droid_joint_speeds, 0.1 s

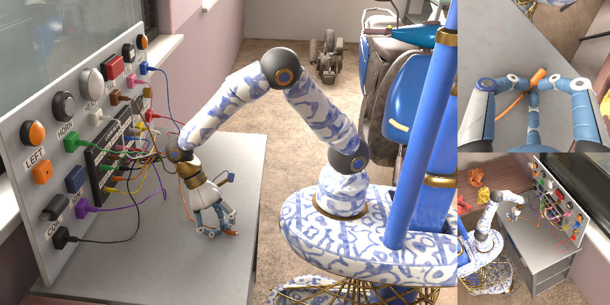R joints -23 34 -11 105 25 71 -100, 381 164 10, -49 20 -85, -7 96 26, 15, tips 0 -16 133, 13 8 133, -13 8 133. Torso joints 420. Base. Camera 264 972 742, 11 -85 -51, -99 -13 1

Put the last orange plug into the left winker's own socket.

[0.02, 0.06, 0.01, -0.01, 0.00, -0.04, -0.03, 0.96, 0.000, 0.020, 0.000, -0.020, -0.020, 0.000, 0.020, -0.010, 0.000, 0.000, 0.000, 0.000, 0.00]
